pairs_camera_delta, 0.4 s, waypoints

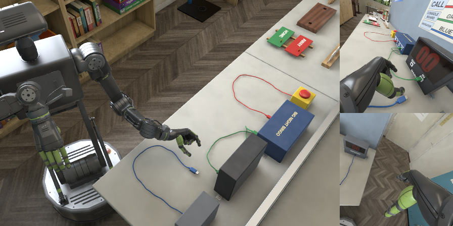R -356 129 1023, -1 61 79, 45 71 -54, 96, tips 15 -12 123, 21 106 124, 4 106 125, -13 107 122, -28 104 102. L 105 157 1365, 60 78 15, -66 60 -45, 34, tips 15 -13 125, 15 -80 126, 6 -44 74, -10 -40 66, -21 -39 59. Base. Camera 1279, 0 -61 -79

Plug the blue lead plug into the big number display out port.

R: position x=-2 y=+1 z=-1 rotation rx=+0.1 ry=+0.1 rz=+0.0 | L: position x=-37 y=+60 z=+10 rotation rx=+8.4 ry=-12.5 rz=+1.1 grip=+1 thumb thumb_x=+0 thumb_y=-1 thumb_z=+0 index index_x=+0 index_y=+0 index_z=+0 middle middle_x=-1 middle_y=+0 middle_z=-1 ring ring_x=+0 ring_y=+0 ring_z=+0 little little_x=+0 little_y=+0 little_z=+0
